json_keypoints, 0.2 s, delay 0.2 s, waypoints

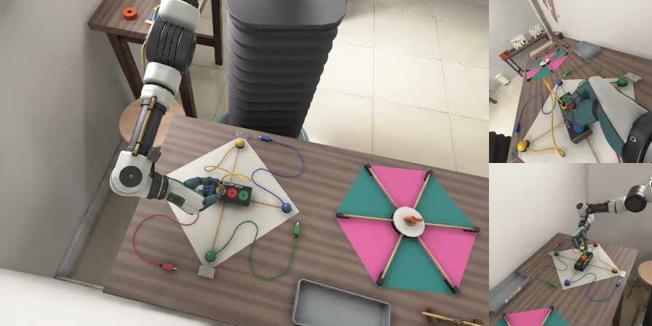R 496 -191 76, -51 69 -50, 82 58 -4, 2, tips 15 35 124, 16 59 125, 7 45 66, -10 42 58, -22 41 53. Base. Camera 795 -160 785, -46 5 -89, 4 100 4
{"arm": {"points": [557.3, -274.0, 136.4, 486.7, -197.1, 76.2, 504.6, -184.4, 75.3], "thumb": [15.5, 34.8, 124.5], "index": [15.9, 59.0, 125.1], "middle": [6.7, 44.6, 66.0], "ring": [-10.0, 42.2, 58.3], "little": [-21.7, 41.1, 52.9]}, "base": [0.0, 0.0, 0.000]}

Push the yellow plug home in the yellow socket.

{"arm": {"points": [557.6, -273.6, 133.9, 487.6, -196.3, 73.7, 504.0, -184.8, 72.9], "thumb": [16.0, 40.3, 122.7], "index": [16.3, 52.7, 123.7], "middle": [6.6, 44.4, 65.1], "ring": [-10.4, 42.6, 57.5], "little": [-21.1, 40.4, 51.8]}, "base": [0.2, -0.1, 0.000]}
